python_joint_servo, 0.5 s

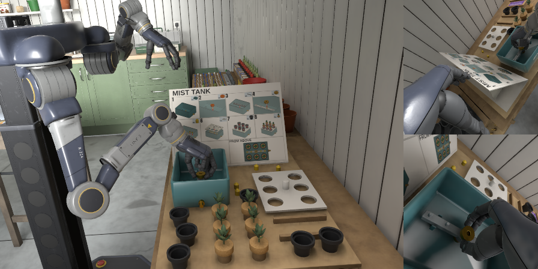R joints 43 24 -80 114 -1 -90 43, 435 -90 66, 0 0 -100, 100 -2 0, 24, tips 16 26 124, 24 67 125, 7 65 125, -11 43 56, -22 42 51. L joints 87 95 -36 130 114 -93 29, 300 227 361, 0 0 -100, -92 40 0, 96, tips 15 12 123, 21 -106 124, 4 -106 125, -13 -107 122, -28 -104 102. Torso joints 561. Base. Camera 478 -1002 560, -3 93 -37, 100 1 -6
right.servo_j([0.749, 0.421, -1.397, 1.993, -0.014, -1.576, 0.758])
right.gripper.move(0.024)
right.move_thumb(0.016, 0.026, 0.124)
right.move_index(0.024, 0.067, 0.125)
right.move_middle(0.007, 0.065, 0.125)
right.move_ring(-0.011, 0.043, 0.056)
right.move_little(-0.022, 0.042, 0.051)
left.servo_j([1.519, 1.650, -0.625, 2.261, 1.986, -1.630, 0.508])
left.gripper.move(0.096)
left.move_thumb(0.015, 0.012, 0.123)
left.move_index(0.021, -0.106, 0.124)
left.move_middle(0.004, -0.106, 0.125)
left.move_ring(-0.013, -0.107, 0.122)
left.move_little(-0.028, -0.104, 0.102)
torso.move(0.561)
base.move(0.000, 0.000, 0.000)

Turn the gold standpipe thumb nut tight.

right.servo_j([1.000, 0.663, -1.461, 1.901, 0.794, -1.249, -0.156])
right.gripper.move(0.033)
right.move_thumb(0.015, 0.023, 0.124)
right.move_index(0.024, 0.071, 0.125)
right.move_middle(0.007, 0.071, 0.125)
right.move_ring(-0.010, 0.042, 0.059)
right.move_little(-0.022, 0.041, 0.054)
left.servo_j([1.520, 1.650, -0.624, 2.260, 1.987, -1.631, 0.507])
